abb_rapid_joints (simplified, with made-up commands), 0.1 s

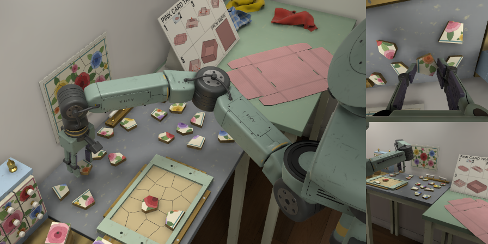R joints 30 104 -89 78 -82 91 -123, 835 101 65, 11 -2 -99, 14 99 0, 47. Torso joints 569. Base. Camera 176 680 976, 36 -65 -67, -88 -48 -1
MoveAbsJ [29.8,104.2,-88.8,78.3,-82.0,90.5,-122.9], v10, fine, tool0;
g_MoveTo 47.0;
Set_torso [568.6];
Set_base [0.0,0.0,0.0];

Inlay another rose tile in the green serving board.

MoveAbsJ [37.3,106.6,-87.5,93.7,-79.2,90.6,-97.9], v800, fine, tool0;
g_MoveTo 41.5;
Set_base [-0.1,0.0,0.0];
